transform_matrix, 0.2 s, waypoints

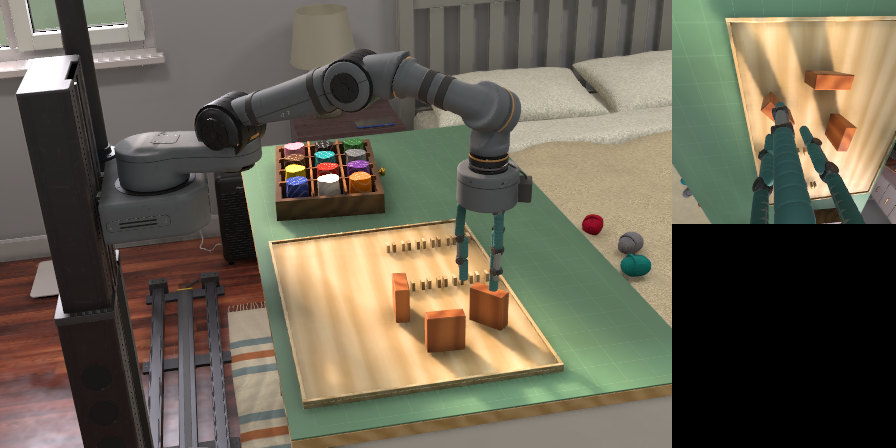R 605 -339 106, -1 1 -100, -77 -64 0, 52. Base. Camera 158 -1614 861, 14 89 -44, 98 -18 -5
matrix: 0.636 -0.772 -0.013 0.605 -0.772 -0.636 0.015 -0.339 -0.020 0.001 -1.000 0.106; gripper: 0.052
base: 0.000 0.000 0.000

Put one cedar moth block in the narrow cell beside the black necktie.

matrix: 0.635 -0.772 -0.005 0.607 -0.772 -0.635 0.011 -0.348 -0.012 -0.003 -1.000 0.100
base: 0.000 0.001 0.000
